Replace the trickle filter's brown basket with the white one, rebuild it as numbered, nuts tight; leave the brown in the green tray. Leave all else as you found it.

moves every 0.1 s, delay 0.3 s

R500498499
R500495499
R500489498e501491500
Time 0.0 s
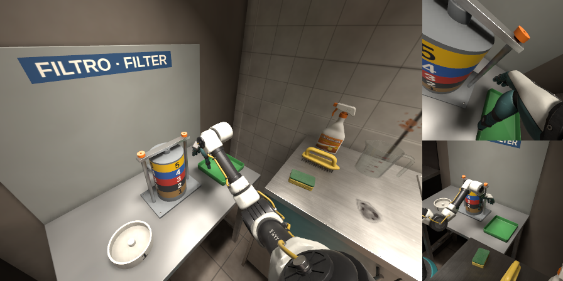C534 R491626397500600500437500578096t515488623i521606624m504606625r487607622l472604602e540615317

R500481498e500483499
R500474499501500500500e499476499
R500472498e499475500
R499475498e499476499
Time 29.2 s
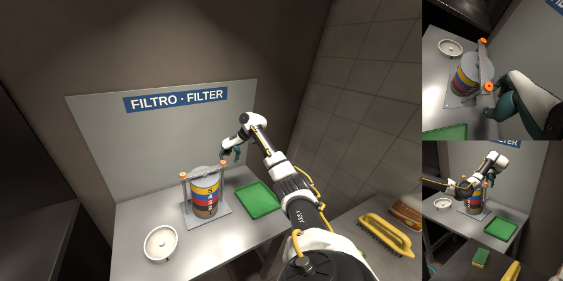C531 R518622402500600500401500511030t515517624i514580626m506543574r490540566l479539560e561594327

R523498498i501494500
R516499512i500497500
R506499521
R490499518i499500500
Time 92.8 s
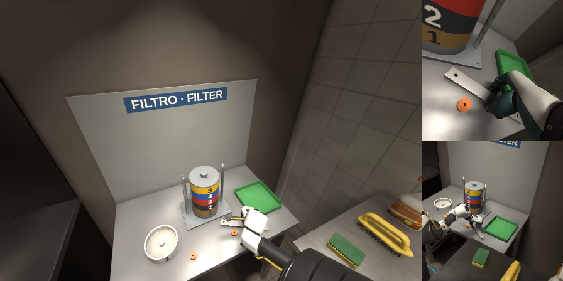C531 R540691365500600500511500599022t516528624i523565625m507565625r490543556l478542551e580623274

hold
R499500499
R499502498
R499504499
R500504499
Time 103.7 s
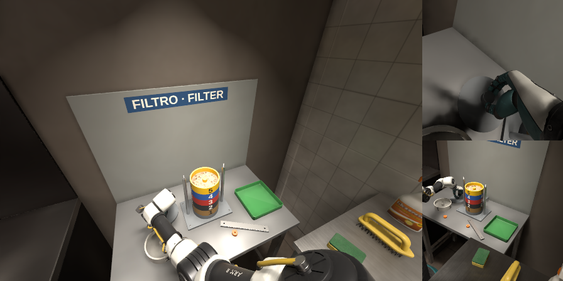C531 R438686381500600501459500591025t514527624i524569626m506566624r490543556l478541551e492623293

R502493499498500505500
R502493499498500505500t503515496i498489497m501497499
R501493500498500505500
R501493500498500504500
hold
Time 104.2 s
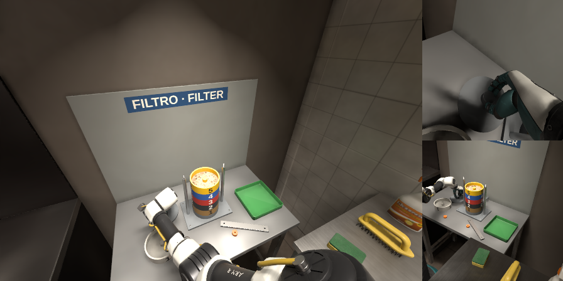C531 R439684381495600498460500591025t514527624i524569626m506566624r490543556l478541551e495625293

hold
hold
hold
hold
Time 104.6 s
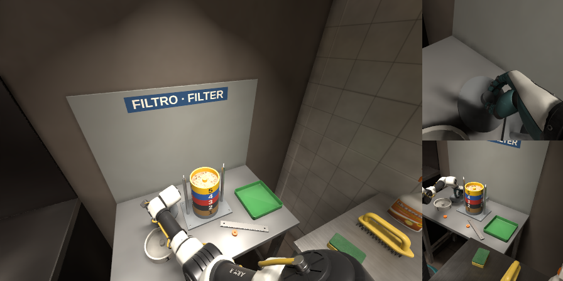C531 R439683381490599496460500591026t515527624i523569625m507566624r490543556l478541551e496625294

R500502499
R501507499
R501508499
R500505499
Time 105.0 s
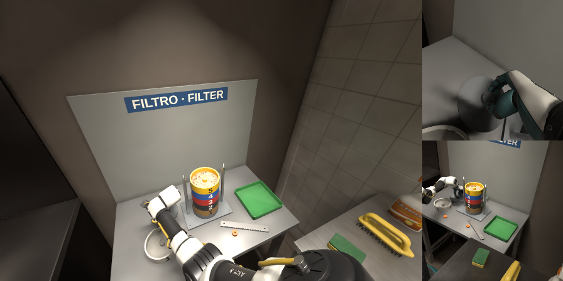C531 R439684381490599496459500591026t515527624i523569625m507566624r490543556l478541551e496625294

R499503499
R500501499
hold
hold
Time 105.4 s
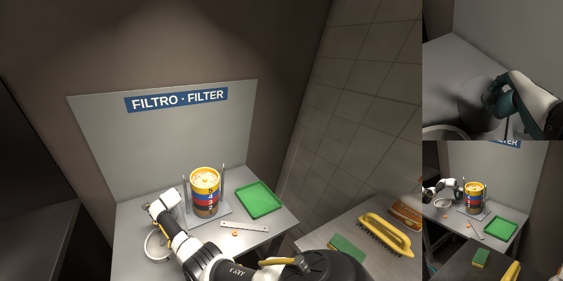C531 R439687381490599496459500591026t515527624i523569625m507566624r490543556l478541551e495625294

hold
Rt501508499i499494499m500499500
R500498498500500501500t499500500i500499500m500499500
Rt500498500i500502500m500502500
R500499499t500496500i500504500m500504500
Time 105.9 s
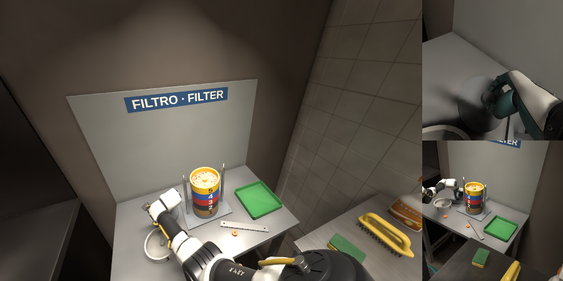C531 R439687381490599496459500591026t515527624i523569626m507566624r490543556l478541551e495625295

Rt500494500i500507500m500508500r500499502l500499502
Rt500494500i500504500r500496503l501497503
Rr500499505l501498505
Rr500499503
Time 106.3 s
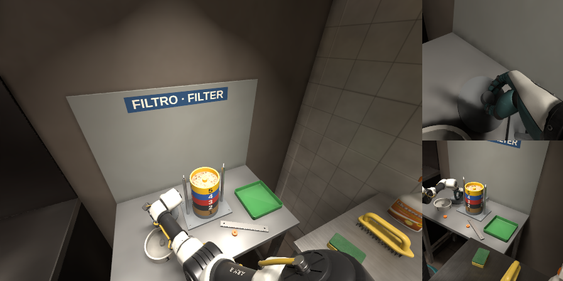C531 R439688381489599496459500591035t515522624i523574626m507571625r490543556l478541552e496625295

R500494498500500499500t501505500i500498500m500499501r500500507l500500505
R499486498t501511499i500495499m500497500r500499504l500500502
R499474498501500499500t500503500i500498500m500499500r500500504l500500502
R500460499501500499500t500498500i500499500m500499500l500500501
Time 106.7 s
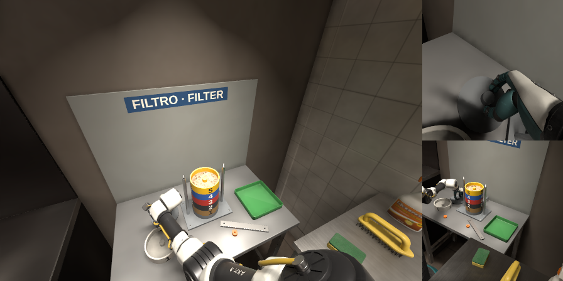C531 R439687381490599496460500591040t515519624i523575626m507575625r490540562l479539557e496625295

R503450498501500498500
R505444498
R508443498
R511441498500500499500
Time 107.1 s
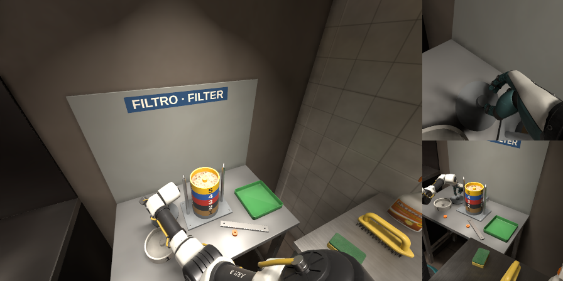C531 R439672381492600497460499591035t515522624i523573625m507573625r490540566l478539559e496626293

R515444498500500498500
R519445497500500498500
R524446497501500498500
R528448497
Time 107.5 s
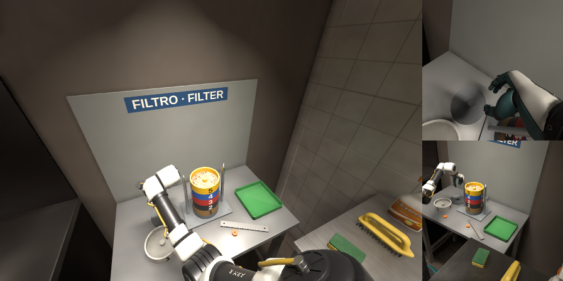C531 R444648381493600497460500592036t515521624i523572625m507573625r490540566l478539559e495625294

R532453497500499498500
R535458498
R537467502500498499500
R539479507501497499500
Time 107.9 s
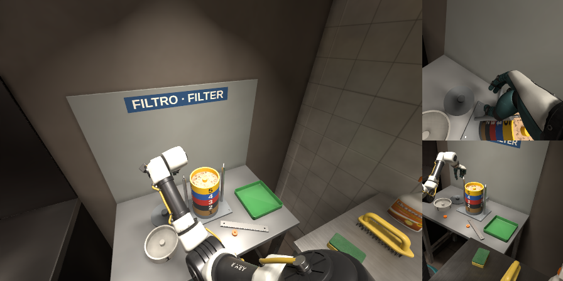C531 R456627380495600499460499591036t515521624i523572625m507573625r490540566l478539559e499623300

R542494512501496498500
R545507516500496498500
R545516518500497499500
R540521517500498499500
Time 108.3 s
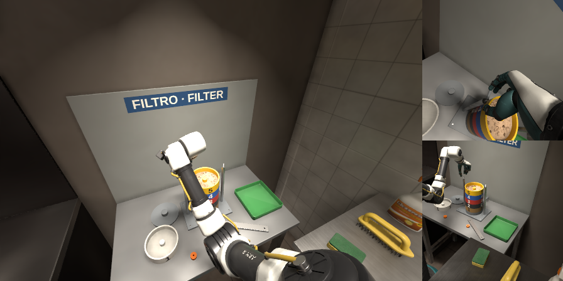C531 R472619383497600499456499590036t515521624i523572625m507573625r490540566l478539559e514622309

R530520513501498499500
R517517507501499499500
R506511502
hold
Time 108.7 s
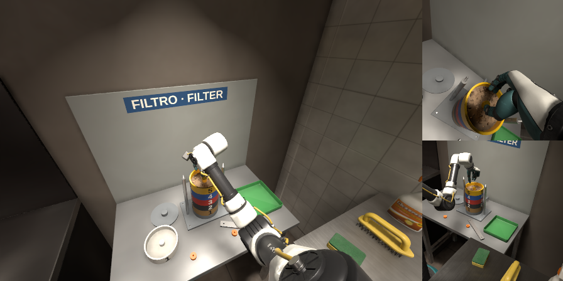C531 R489627390499600499452500588036t515521624i523572625m507573625r490540566l478539559e538621312

R500499499
hold
hold
hold
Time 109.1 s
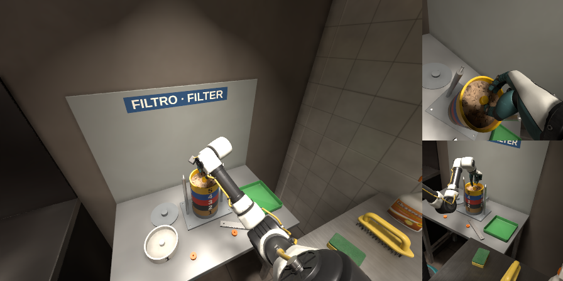C531 R491631391500600500452500588036t515521624i523572625m507573625r490540566l478539559e541622312

hold
hold
R500507499
R500516499
R501520499
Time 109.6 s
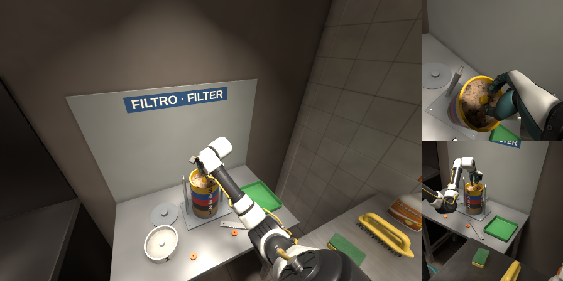C531 R491631391500600500452500588036t515521624i523572625m507573625r490540566l478539559e541622312

R500517499t500505500i500494500m500494500
R500511499t500511500i500488500m500488500
R499504499t500511500i500488500m500488500
R499500499t500502500i500498500m500499500
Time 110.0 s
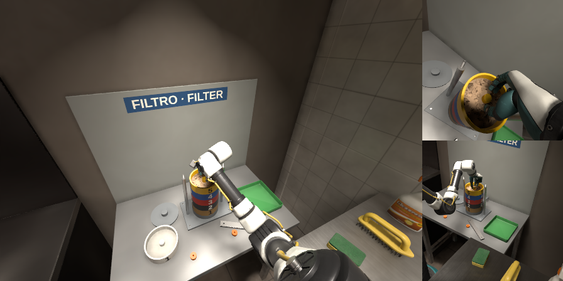C531 R492637391500600500452500588036t515522624i523572625m507573625r490540566l478539559e542624309

Rt501505498i499498498m500500498r500500498l501500499
Rt501512496i499496497m499497497r500500497l501501497
Ri499495498r500500497
Rt501512497i499492499m500495499r500500497l501500497
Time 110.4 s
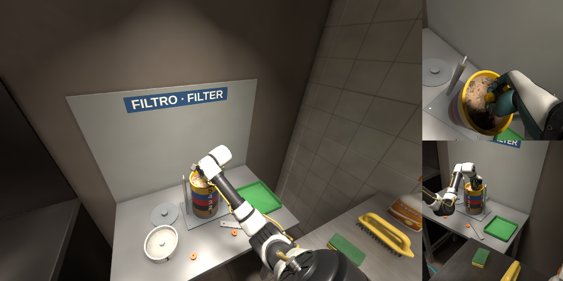C531 R491640392500600500452500588020t515529624i524564626m507563625r490540566l478539559e542624308

R500495499t501508498i499494499m500497499r500500497l500500498
R500492498r500500497l500500498
R500488497m500497499r500500497l500501498
R500485494t501510497i499493498m500496499l500501498
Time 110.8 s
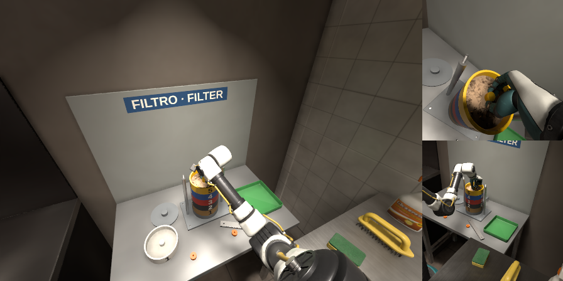C531 R491640392500600500452500588016t515531624i523564625m506562624r490540562l479539556e542624308

R502484483501502499500t501512496i499492497m500495498r500501497l500501498
R504485470500504499500t502513496i499491497m500494498l500501498
R507487457500506500500
R509489448500508500500t502515496i499491498m500494498r499501499l500501499
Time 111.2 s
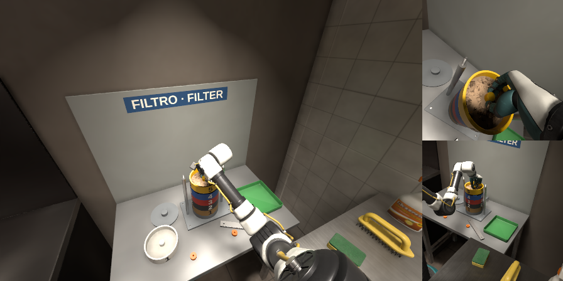C531 R492636390500600500452500588016t515531624i523564625m506562624r490540559l479540553e543624308

R510493443500509500500
R509497444500509500500
R509505450499509500500r500501499
R508514459499509500500
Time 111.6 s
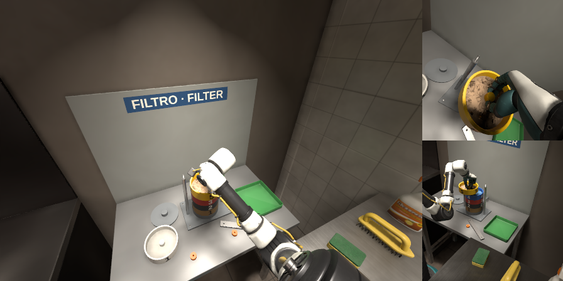C531 R495632371500600501461499592016t515531624i524563625m506562624r490542557l478542551e550629298

R506527469499507500500
R504538479499505499500
R502547487500506499500
R500553493500507500500
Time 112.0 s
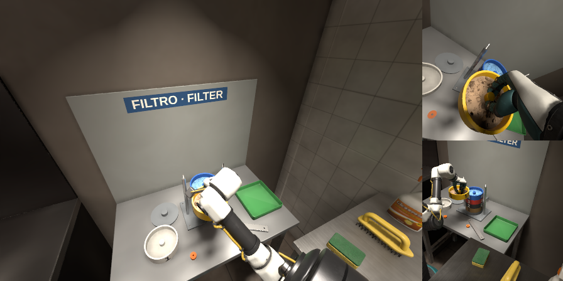C531 R499636352499600501474499597016t515532624i524563626m507562625r490543556l478542551e548637279

R499555496500505500500
R500555498500503499500
R500552499
R499547499500501500500
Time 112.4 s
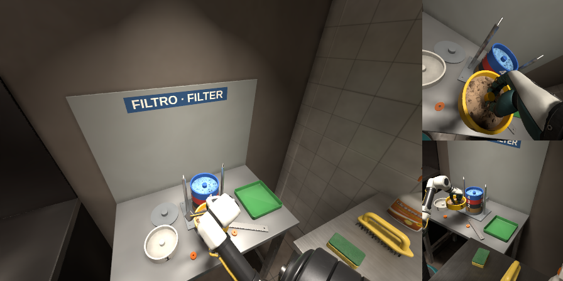C531 R500658348500600500482500598016t515532624i524563626m507562625r490543556l478542551e546640261

R499535499
R499521499
R499508500
R499501500
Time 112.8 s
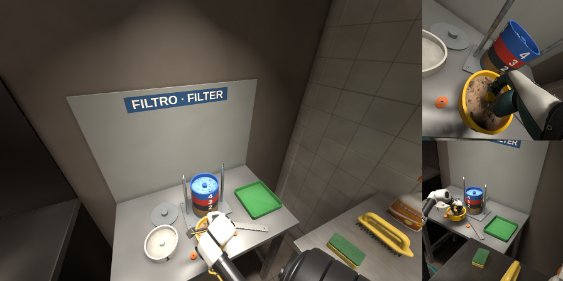C531 R500680347500600499485501599016t515532624i524563626m507562625r490543556l478542551e546640255

hold
hold
hold
Rm499493497
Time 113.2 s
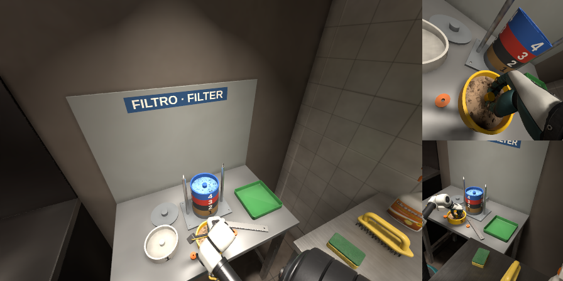C531 R500684347500600500485500599016t515532624i524563626m507562625r490543556l478542551e546640255

hold
R499498501
hold
hold
hold
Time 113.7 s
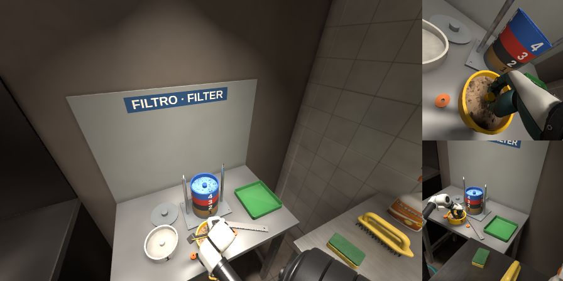C531 R500684347500600500485500599015t515532624i524563626m506561624r490543556l478542551e546640255

R500500499
R500503499
R500506499
R499508499
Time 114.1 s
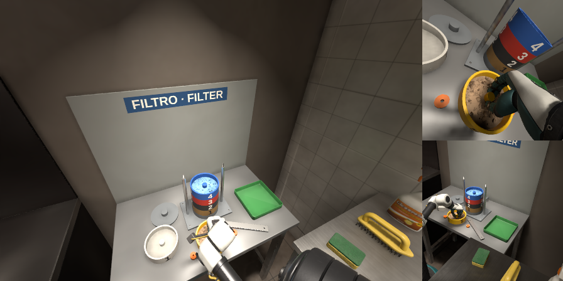C531 R500684348500600500485500599015t515532624i524563626m506561624r490543556l478542551e546640255

R499505499
R499502500
hold
hold
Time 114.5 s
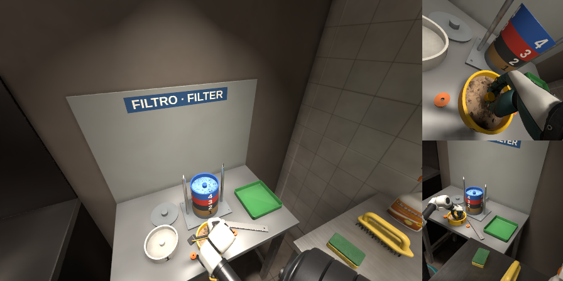C531 R500687347500600500485500599015t515532624i524563626m506561624r490543556l478542551e546640255

hold
R499499499t500507498i499495499m500497499
Rt500499500i500499500m500499500
Rt500498500i500502500m500502500
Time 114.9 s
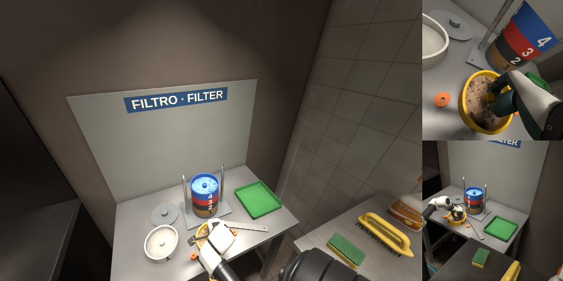C531 R500688348500600500485500599015t515532624i524563626m506561624r490543556l478542551e546640255

Rt500496500i500504500m500504500
Rt500493500i500508500m500509500r500499502l500499501
Rr500497503l500500503
Ri500503499r500498506l500499503
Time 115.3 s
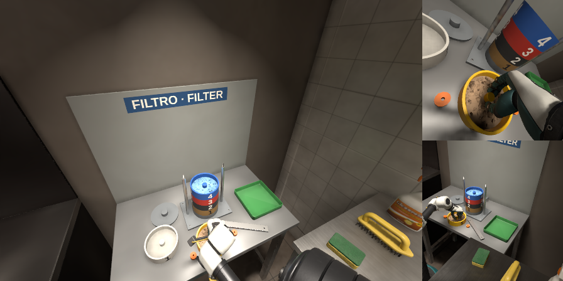C531 R500688348500600500485500599021t515529624i524566626m506563624r490543556l478542551e546640255

R500499500t500499500r500499504l501498506
R500495500t500498500i500501500m501502501r500500503
R499488500r500500502l500500503
R499477501501499500500r500500502l500500502
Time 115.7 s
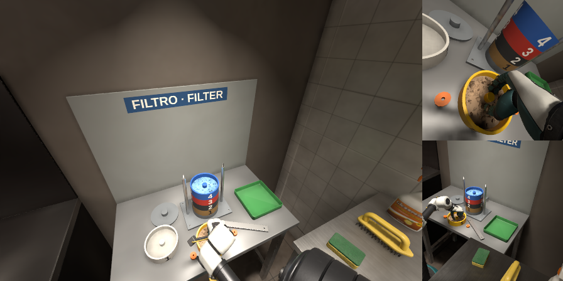C531 R501688348500600500485500599033t515523624i524571625m506570625r490540561l478540555e546640255

R499465503501498500500r500500502
R499455506500495500500r500500502
R498449510499492500500r500500502
R498447514499491500500
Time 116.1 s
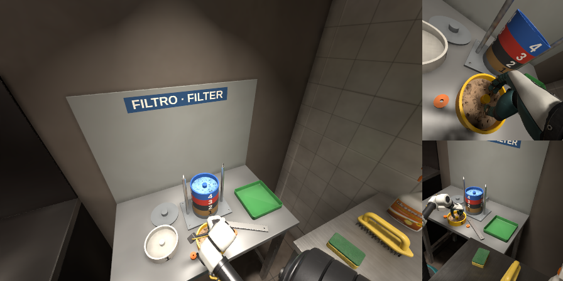C531 R501679348500600501483499599036t515521624i524572626m507572626r490540564l478539559e547639256

R497447516500493500500
R496449520500494500500
R494452525500494500500
R492458532500494500500
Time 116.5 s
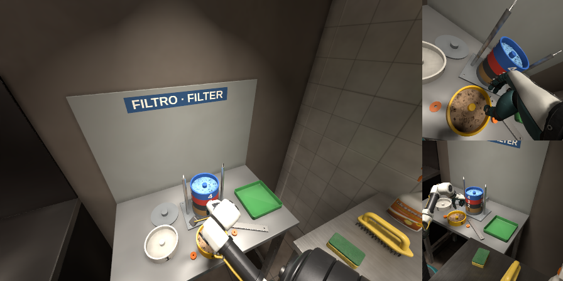C531 R500658354500600501472499596036t515521624i524572626m507572626r490540566l478539559e553637271

R490467540500493500500
R488478546500493500500
R486487550500493500500
R486495547500493500500
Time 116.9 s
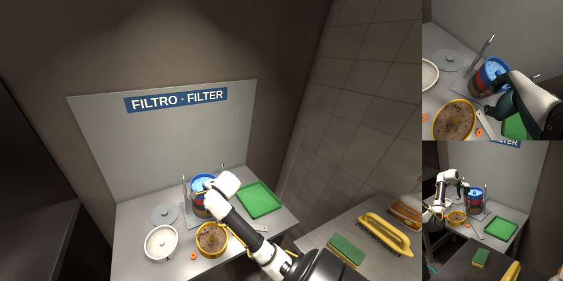C531 R498640367500600500463500593036t515521624i524572626m507572626r490540566l478539559e555630293

R488500541501494500500
R491504530501495500500
R495507517
R497507507501499500500
